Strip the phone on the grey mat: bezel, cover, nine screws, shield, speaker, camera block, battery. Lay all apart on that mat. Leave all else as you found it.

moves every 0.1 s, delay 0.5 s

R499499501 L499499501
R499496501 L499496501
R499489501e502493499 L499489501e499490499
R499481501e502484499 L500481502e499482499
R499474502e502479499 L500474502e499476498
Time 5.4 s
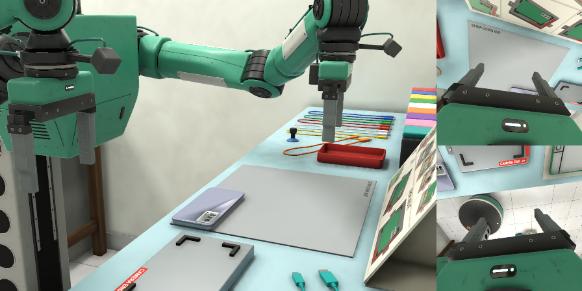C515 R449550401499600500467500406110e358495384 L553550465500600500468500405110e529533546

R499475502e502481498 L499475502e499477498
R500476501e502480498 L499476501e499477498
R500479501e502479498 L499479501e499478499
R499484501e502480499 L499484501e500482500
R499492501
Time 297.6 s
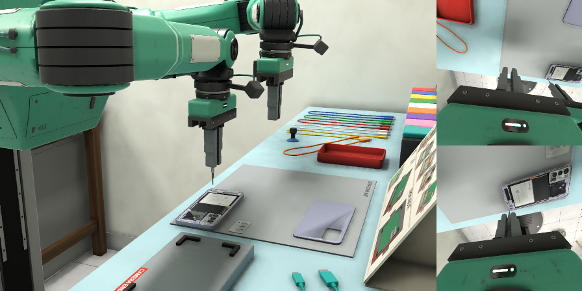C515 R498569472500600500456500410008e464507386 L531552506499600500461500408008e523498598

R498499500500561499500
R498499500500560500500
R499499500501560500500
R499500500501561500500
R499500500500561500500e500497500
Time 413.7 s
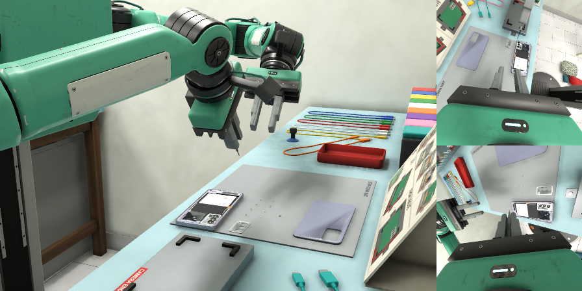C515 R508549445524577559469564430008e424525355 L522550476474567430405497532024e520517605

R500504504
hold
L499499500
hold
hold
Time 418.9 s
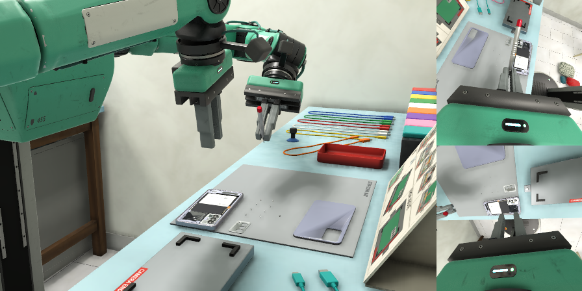C515 R498546430509597522463523410020e426509354 L522555475475567430404491527005e520517606

L518501536512478512500
L517500536512478512500
L516500535513478512500
L516501535513478512500
Re501499500 L517500535513478512500e495491506
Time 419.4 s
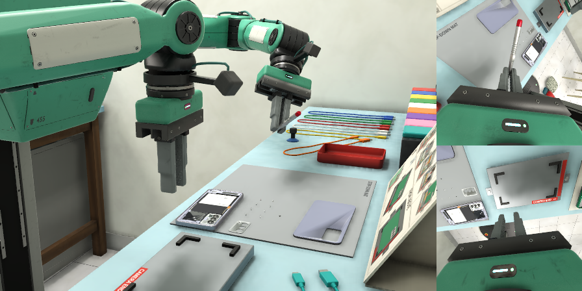C515 R484558410500600500463501407020e414510350 L533556495486578439408467479005e514510617

L517501535512478512500e495491506
L516500535512478512500
L516501535511477511500
L517502534510475509500
L517503534509474506500
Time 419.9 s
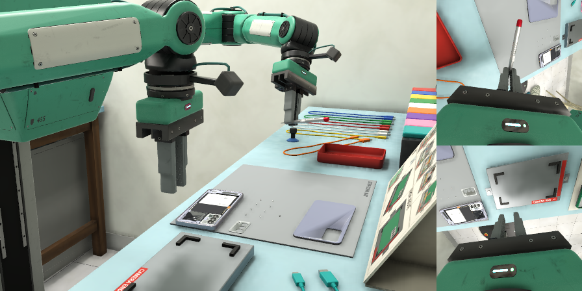C515 R484558410500600500463500407020e414510350 L542557513489587452434457438005e509507624

L517503535508474504500
L518503535507473502500
L518504535507473502500
L518504534507473502500e492496507
L518504534507473503500
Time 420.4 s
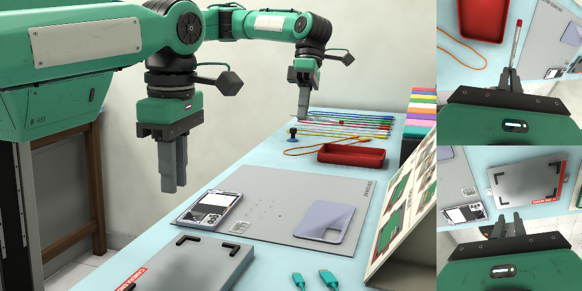C515 R485558410500600500463500407020e414510350 L551558532487593465475463411005e505504628

L518503534507473502500
L517503535507473503500
L517504536507473503500
L517504535507473502500
L517504535507473502500
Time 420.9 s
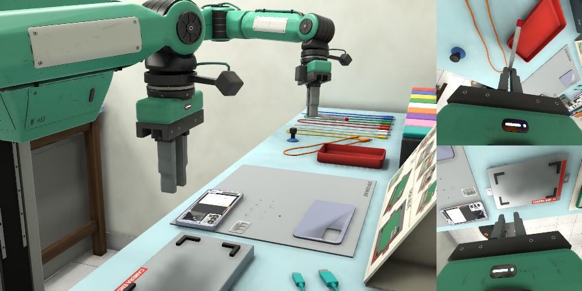C515 R485558410500600500463500407020e414510350 L559560548495596472518473405005e500504633

L517503535507473502500
L516504534507473503500
L516504534507473502500e504495496
L514507530506476502500e506498495
L511512523505481501500e505499495
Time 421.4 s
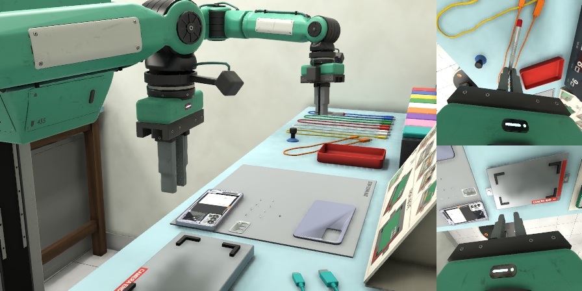C515 R485558410500600500463500407020e414510350 L570563568501599484566488426005e497504636

L506521515504488501500e507504494
L503526508502494500500
L500529503
L499527500
L498519499
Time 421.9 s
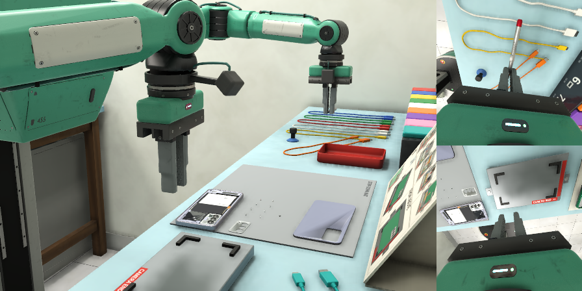C515 R485558410500600500463500407020e414510350 L578565586501600496593498464005e498504635

hold
hold
hold
hold
hold
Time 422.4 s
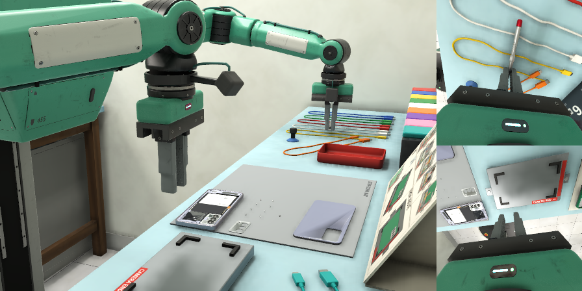C515 R485558410500600500463500407020e414510350 L580579590500600500597500476005e500507633

L500498500
hold
L499498499
hold
hold
L499501500
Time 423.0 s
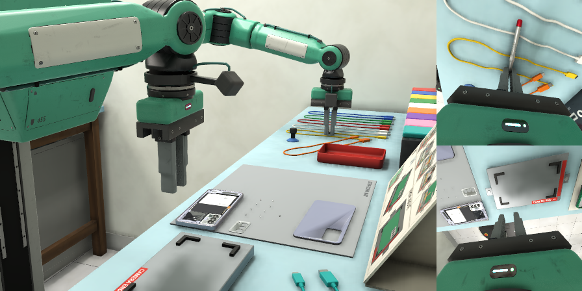C515 R485558410500600500463500407020e414510350 L580581590500600500597500475005e500507633

L499504500
hold
hold
hold
L499499500500500500514
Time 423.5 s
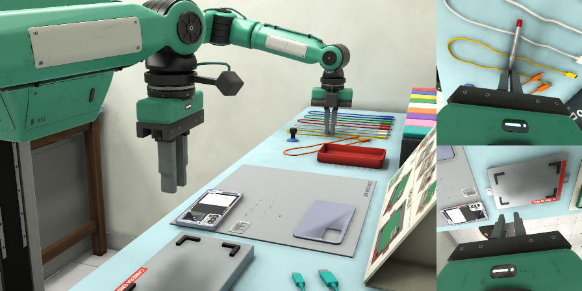C515 R485558410500600500463500407020e414510350 L580581590500600500597500475005e500507633

L499499500500500500510
hold
hold
hold
hold
L498497499500501500500
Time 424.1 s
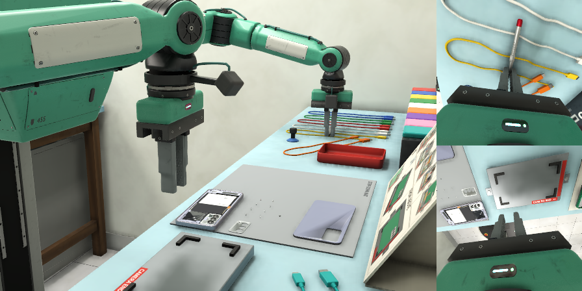C515 R485558410500600500463500407020e414510350 L580583590500600500597500475009e500508633

L498490499500503500500
L498479498500505500500
L494466491500508500500
L489458482500511500500
L482464471500513500500e500489499
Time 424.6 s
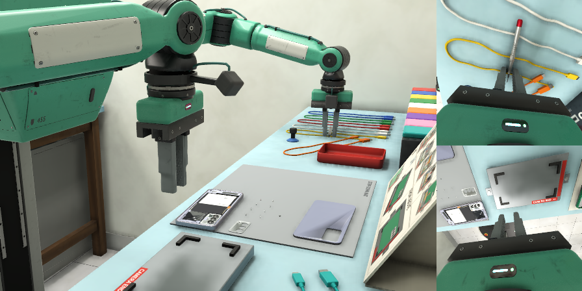C515 R485558410500600500463500407020e414510350 L580583590500600500597500475015e500508633

L477477463500514500500
L473489457500514500500
L471496454500514500500
L469499452500514501500
L469499451500514501500e513496487
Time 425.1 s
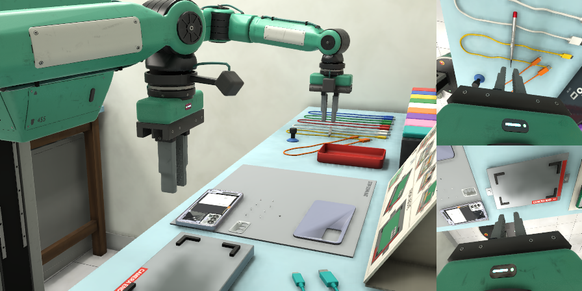C515 R485558410500600500463500407020e414510350 L577569585500600500593500462015e499505634

L469499451500513500500e515495484
L470498452499513500500e516495482
L470499452499514501500e519497477
L470499452500514501500e520496475
L469500452500514500500
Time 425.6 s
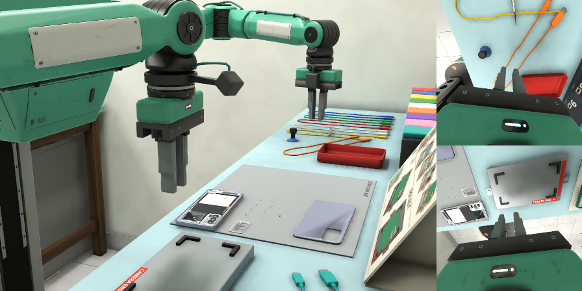C515 R485558410500600500463500407020e414510350 L565565565500600500582500442015e501503632

L470499452499513500500
L470499452499513500500
L470499452500514500540e522497463
L470499452500515500540e521494460
L470499452500516500540
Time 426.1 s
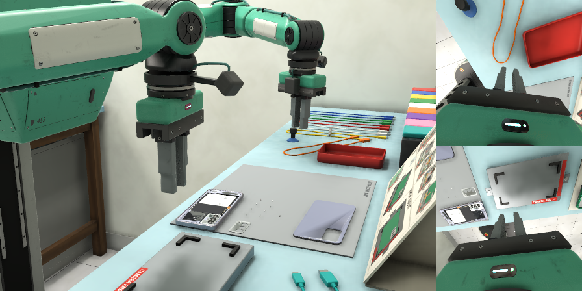C515 R485558410500600500463500407020e414510350 L549565537500600500563501422015e510501622

L470499453500516500540
L470498453500516500526
L470499453500516500500e515499450
L470500453500516501500e512496446
L470500452500516501500
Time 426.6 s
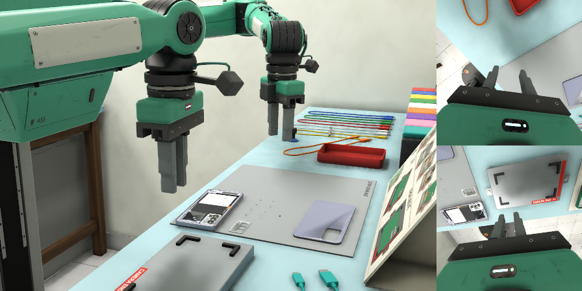C515 R485558410500600500463500407020e414510350 L534565512500600500541500409058e521499605

L470500453500516500500
L470498453500516500500
L470499453500516500500
L470499453500516500500e497499445
L470499453500516500500
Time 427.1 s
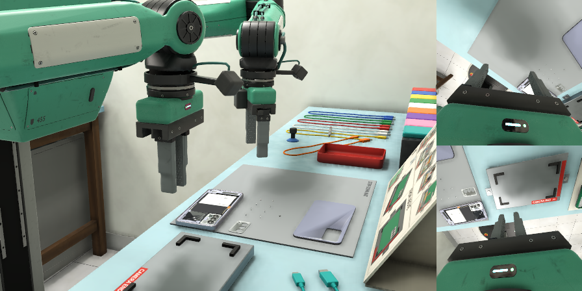C515 R484558410500600500463500407020e414510350 L519565487500600501513502401092e529497579

L471500454500516500500
L473503458500516500500
L480510470499511500500
L488517482499505500500
L494523492
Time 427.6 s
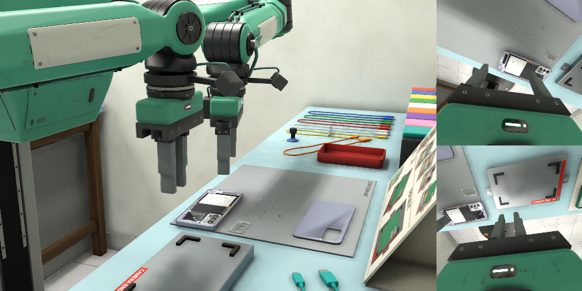C515 R485558410500600500463500407020e414510350 L504565461500600503484503401092e530498550

L496523496e497511490
L497515498e499508496
L499505500e499503497
hold
hold
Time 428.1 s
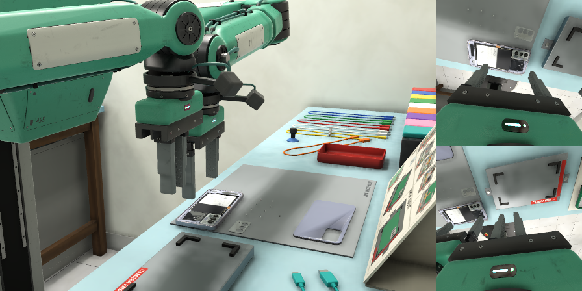C515 R484558410500600500463500407020e414510350 L494569445500600503466503406092e526501529

hold
hold
hold
hold
hold
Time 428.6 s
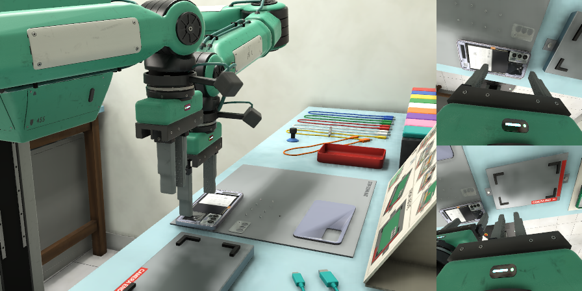C515 R484558410500600500463500407020e414510350 L493576443501600503466503406092e525504527

L500500502
L500500503
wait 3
L499504501
L498508502
L498510502
L499508501
L499506501
L499504501
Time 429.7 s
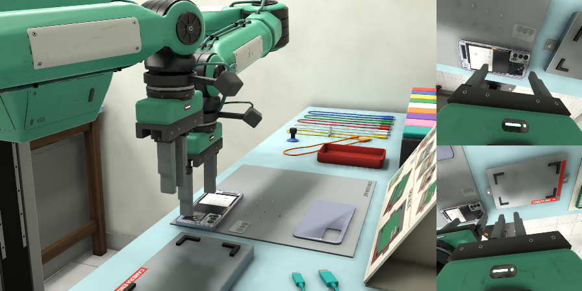C515 R484558410500600500463500407020e414510350 L493576444500600503466503406092e526504527

hold
hold
L500500501500499500497
L500500501500499500509
L499500501500500500497
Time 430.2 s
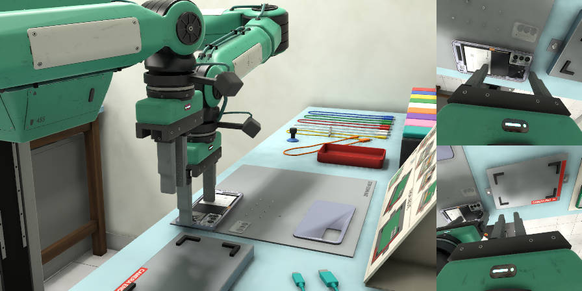C515 R484558410500600500463500407020e414510350 L493580444500600503466503406092e526507527

L499500501499500500496
L499500501499500500500
L500500501500500500497
hold
L500500502500500500497
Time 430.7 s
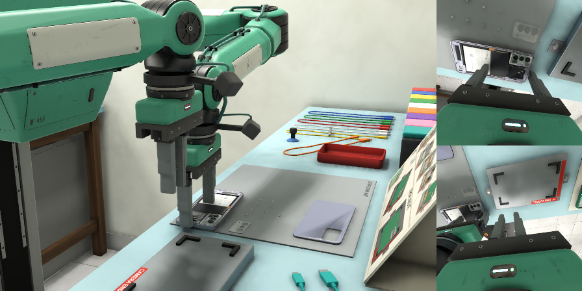C515 R484558410500600500463500407020e414510350 L493581444501600503467503406091e525507526

hold
hold
L500500502499500500496
L500500502499500500509
hold
hold
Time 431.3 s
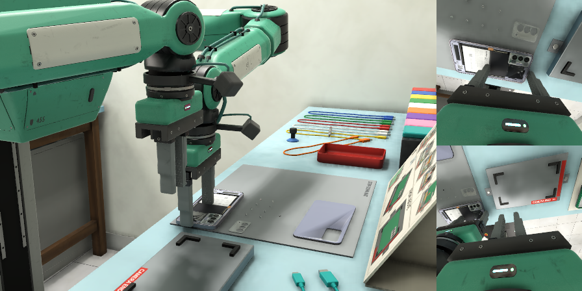C515 R484558410500600500463500407020e414510350 L493581444501600503467503406084e525507526

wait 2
L500499501500500500500
hold
L500499501501500500500
hold
L499499501501500499500
L499499501501500499500
L499499501502500499500
hold
L500499502
hold
